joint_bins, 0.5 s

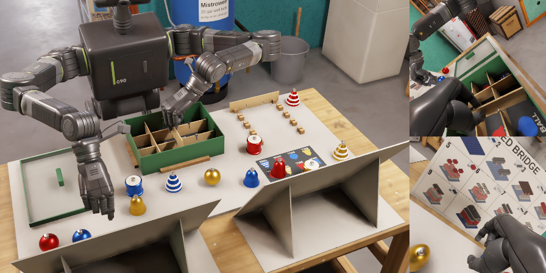R joints 121 31 -104 61 -94 61 -146, 731 -229 963, 4 0 -100, 100 0 4, 17, tips 15 25 124, 15 69 126, 7 43 74, -10 41 66, -21 39 60. L joints 114 42 -86 106 117 -57 -21, 464 34 957, 3 -12 -99, -11 99 -13, 0, tips 15 -39 124, 17 -52 126, 6 -45 62, -10 -43 56, -22 -42 51. Torso joints 159. Base. Camera 1575 -297 1852, -72 28 -63, 37 93 -1

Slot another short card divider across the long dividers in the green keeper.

128 128 128 128 128 128 128 44 128 128 128 128 128 128 128 128 128 128 128 128 128 128 128 122 128 127 126 129 130 127 1 128 128 128 128 128 128 128 128 128 128 128 128 128 128 128 128 128 128 128
